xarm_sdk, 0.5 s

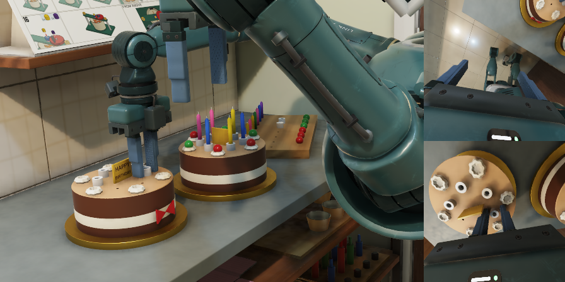R 517 -28 95, 1 0 -100, -25 -97 0, 26. L 307 173 287, 0 0 -100, 0 -100 0, 110. Base. Camera -16 891 427, 39 -88 -27, -92 -38 -6
right.set_servo_cartesian([517.1, -28.0, 95.2, 179.9, -0.3, -14.2])
right.set_gripper_position(200)
left.set_servo_cartesian([307.3, 172.7, 287.4, 180.0, 0.0, 0.0])
left.set_gripper_position(850)
base.move(0.0, 0.0, 0.0)

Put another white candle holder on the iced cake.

right.set_servo_cartesian([515.9, -42.8, 132.5, 179.9, -0.4, -14.2])
right.set_gripper_position(199)
base.move(-0.1, -0.1, 0.0)
